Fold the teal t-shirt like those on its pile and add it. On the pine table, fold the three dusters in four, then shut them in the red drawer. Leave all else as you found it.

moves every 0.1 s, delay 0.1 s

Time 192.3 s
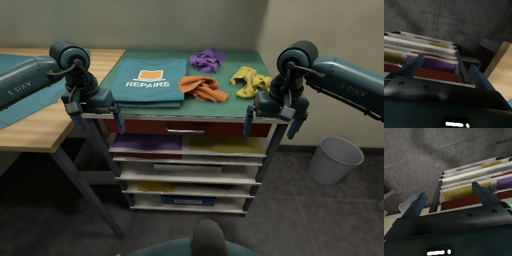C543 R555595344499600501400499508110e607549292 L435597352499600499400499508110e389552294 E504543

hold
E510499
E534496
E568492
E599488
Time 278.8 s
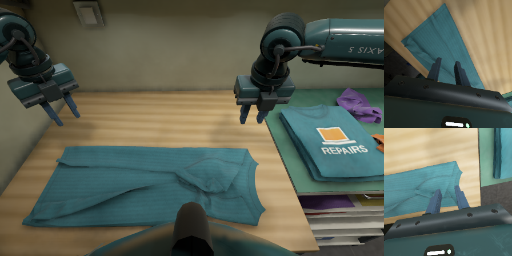C546 R540585340500599513600500504033e605523297 L421584341500600500571500570032e381552282 E500546

R504511494498483499500
R504513494498483499505
R503514494498483499500
R503515494498483499500
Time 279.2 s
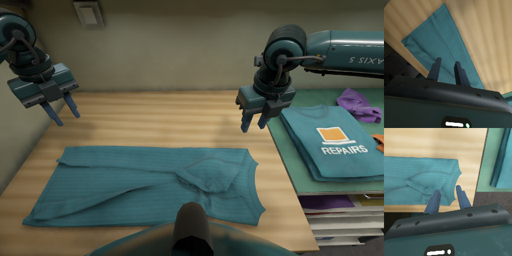C546 R541590337499599510596498528038e607526296 L421584341500600500571500570032e381551282 E500546

R504517493498483499500
R504517493498483499503
R503519493498483499500
R503520493498483499500
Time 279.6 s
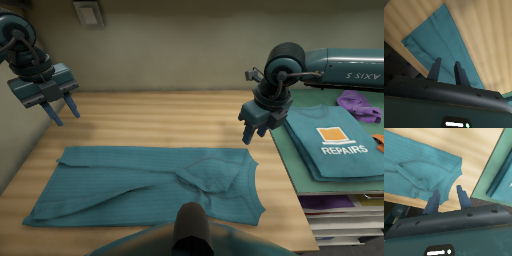C546 R543597334498600507585498552041e608529296 L421584341500600500571500570032e381551282 E500546

R503521493498483499500
R503520493499483499503e502505499
R504522492498483499500
R503522493498484499500
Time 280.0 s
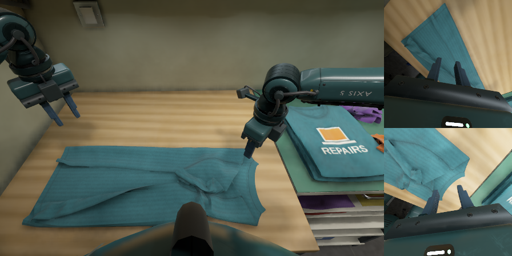C546 R544606331498600504568498573044e609533295 L421584341500600500571500570032e381551282 E500546

R503523493498484499500
R503523492498483498500
R503524492499483499500
R502526492499483499503
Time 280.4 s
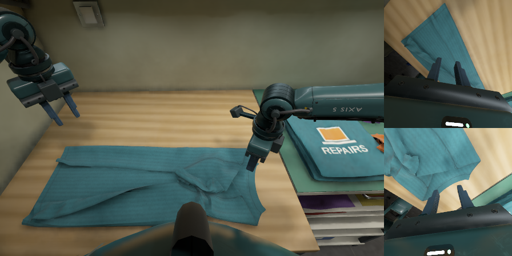C546 R545616328500600501547499588044e608537296 L421584341500600500571500570032e381551282 E500546

R502531491499483499500
R502532491500484500500
R502528493500487501500e498509501
R501522496500490500500
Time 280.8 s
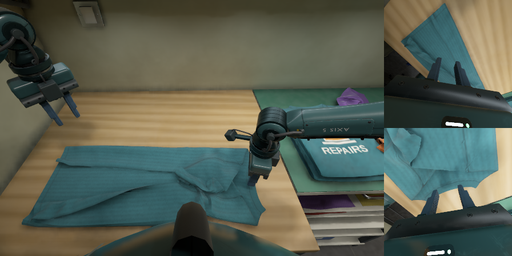C546 R546629324501600500523500597047e608543296 L421584341500600500571500570032e381551282 E500546

R500517498500494500500
R500512499
R500506500
R500503500500500500497
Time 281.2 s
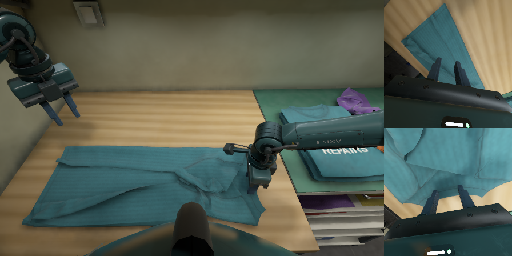C546 R546637323500600500513500599047e606546297 L421584341500600500571500570032e381551282 E500546

R500503500500500500496
hold
R501503500500501500503
hold
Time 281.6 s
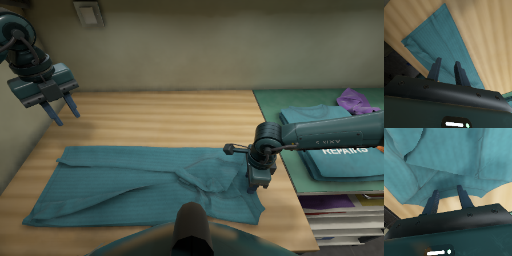C546 R546637323500600500513500599043e606546297 L421584341500600500571500570032e381551282 E500546

hold
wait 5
R502503499
R505503499500499500500
R511502500
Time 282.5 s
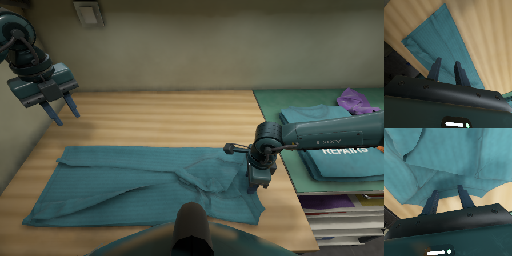C546 R547637323500600500513500599046e606546297 L421584341500600500571500570032e381551282 E500546

R515502500500498499500
R516502501500498499500
R516502501500498500500
R517502501500498500500
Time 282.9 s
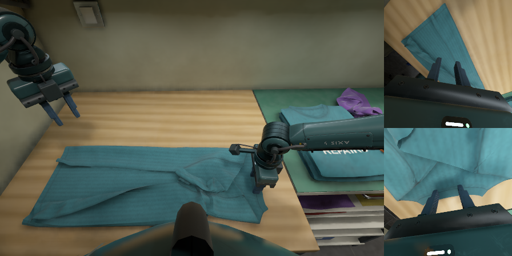C546 R551637323500600500510500599047e610545295 L421584341500600500571500570032e381551282 E500546

R517502500499498499500
R517502500499498499500
R517502500500498500500
R517502500500498500500
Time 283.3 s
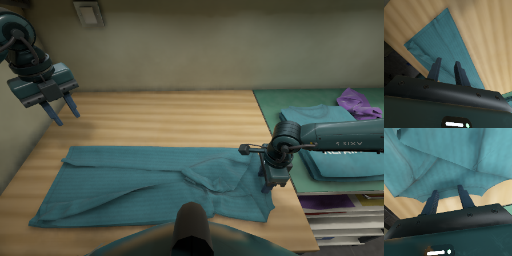C546 R558637323500600500506500600046e614545291 L421584341500600500571500570032e381551282 E500546

R517502500500498499500
R516502501500498499500
R517502500499498499500
R517502500499498499500
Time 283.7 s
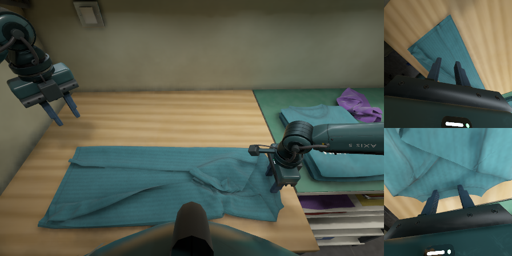C546 R564637324500600500503500600046e617544287 L421584341500600500571500570032e381551282 E500546

R517502500500498500500
R513502500
R508502499
R504502499
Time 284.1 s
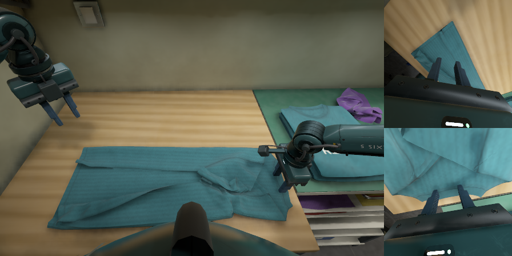C546 R570637324500600500500500600046e620544283 L421584341500600500571500570032e381551282 E500546

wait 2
R502502500
hold
R503502500
R504502500
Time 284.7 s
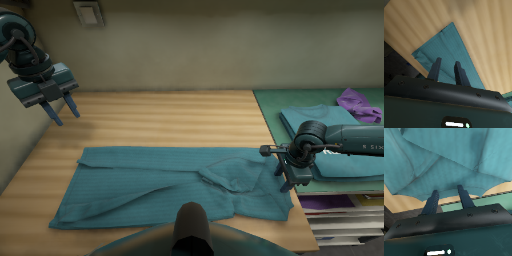C546 R571637324500600500500500600046e620544283 L421584341500600500571500570032e381551282 E500546

R507502500500500499500
R512502500
R514502501499499500500
R514502501e503497496
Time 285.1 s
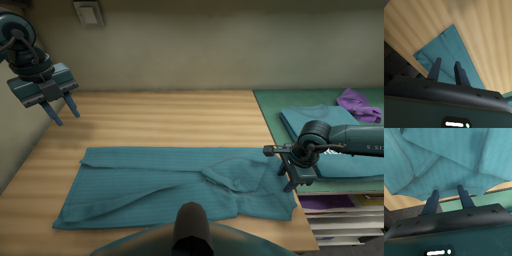C546 R575637324500600500499500600046e621543282 L421584341500600500571500570032e381551282 E500546

R514502501
R515502501
R515502501
R515502501500500499500
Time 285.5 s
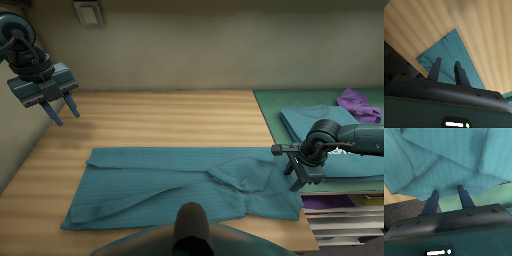C546 R580637325500600500498500600046e623542279 L421584341500600500571500570032e381551282 E500546

R513502501
R510502500
R507502500
hold
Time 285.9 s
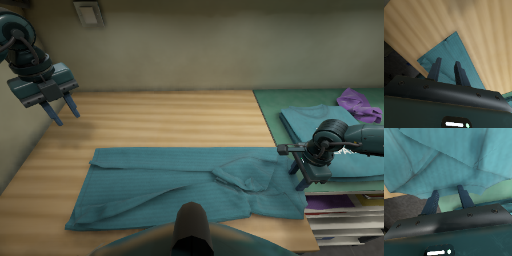C546 R584637325500600500498500600046e624542277 L421584341500600500571500570032e381551282 E500546

hold
hold
R503495500 L501501500
R502486499 L501503501e498496498
R496474498500502500500 L502506501500502500500
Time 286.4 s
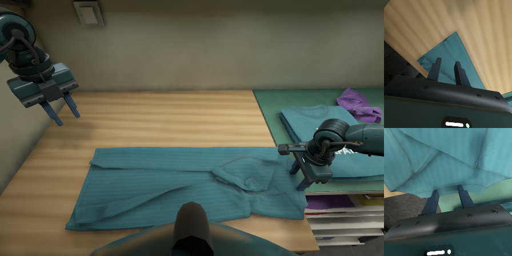C546 R584636325500600500498500600046e625542276 L421584341500600500571500570032e381551282 E500546

R491467497500505500500 L502508501500504500503
R484470496500511500500 L504510502500507500500
R477477494500515500497 L506509503500510500500
R469480493500517500500 L508510504500512501500
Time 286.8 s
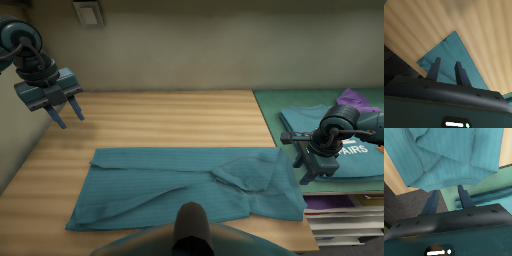C546 R581624324500600500507500600046e626538274 L422588342500600500575500566035e381552282 E500546

R463482492500517500500e488493518 L509510505500513501500
R457484491500517500500e486491522 L510510506500513500500
R453486489500518500500e480494527 L511509506500512500503
R451488489500518500500e476494530 L512509506500512500500
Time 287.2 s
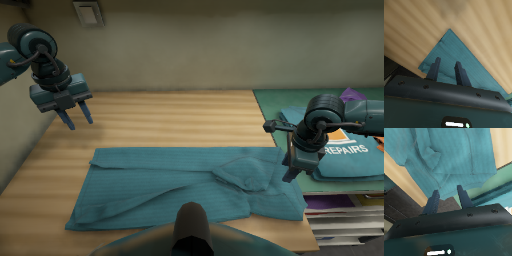C546 R564616320500600500532499595043e622535281 L426592344500600500587500550035e384553285 E500546

R452490489500517500497 L512509506500512500500
R454492490500517500500 L512509505501512500500
R457494491500518500500 L511509505501512500500
R461496492500518500500 L512508505500511500500
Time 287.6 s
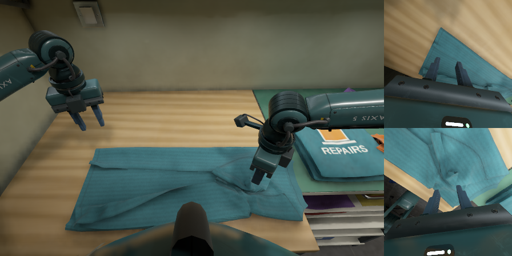C546 R543611316501600500556499583040e610533294 L431596347499600500594500533038e387555288 E500546

R464497492500517501500 L511508504500510500500
R466498493501517501500 L511507504500509500500
R466498493501517500500e471500517 L512507504500508500500
R467498494500517500500e468497516 L512507504500508500500
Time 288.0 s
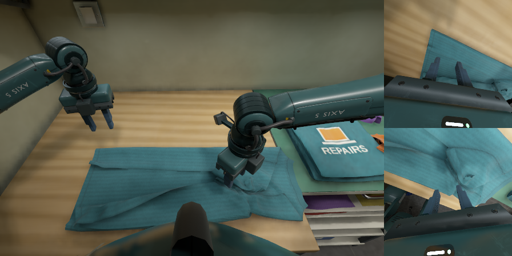C546 R526609312500600500576500565040e597534304 L436600349499600500598501517038e390557291 E500546

R467498494500518500500e469499514 L512507504500508500500
R468498493501518500500 L512506504500508500500
R469498493501517500500 L512507504500509500500
R469498494500517501500 L512506504501509500500
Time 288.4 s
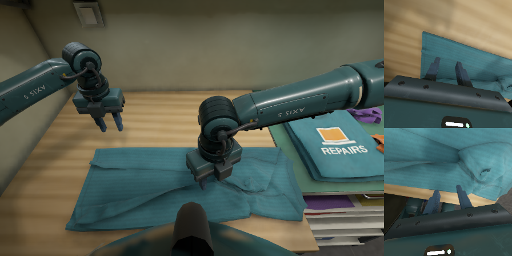C546 R512609309501600500591499542040e583534310 L442603350499600500600501505038e394558294 E500546

R469499494500517501500 L513506503500508500500
R470500494501517500500 L514505503500508499500
R471500495501517500500 L513505504500508499500
R471499495501517501500 L513506504500508500500
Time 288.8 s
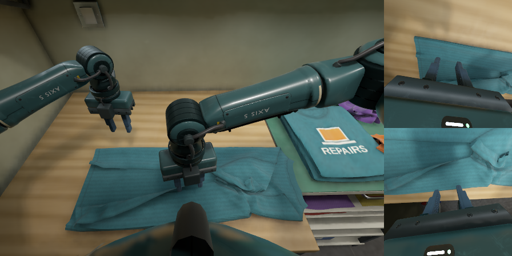C546 R498608307501600500599499517040e569536314 L447605352500600500600500491038e398559297 E500546

R473499495500516501500 L513505503500508500500
R481500496500512500500 L510503502500506500500
R488500498500507500500 L505502502501504500500
R494500499500503500500 L503501501
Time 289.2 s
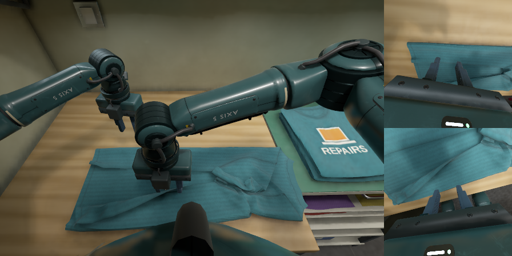C546 R487608305501600500600499493040e558537315 L452608353500600499598500480038e402560299 E500546

R499500500500501500500
hold
hold
R506500500
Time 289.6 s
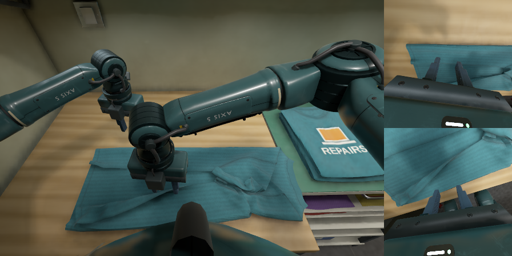C546 R485608305501600500599499490040e557537315 L453608354500600500598500478038e402560299 E500546

R513501499500499500504
R524502499500498500500
R533503500500498500505
R536505500500498501500
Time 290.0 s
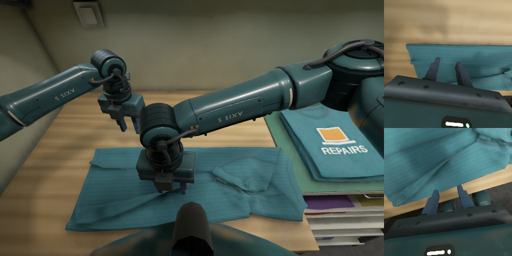C546 R491608304501600500600499491044e563537314 L453608354500600500598500478038e402560299 E500546

R536506499500498501504e536497494
R535508498500498500500
R534509499500497499504
R534510499
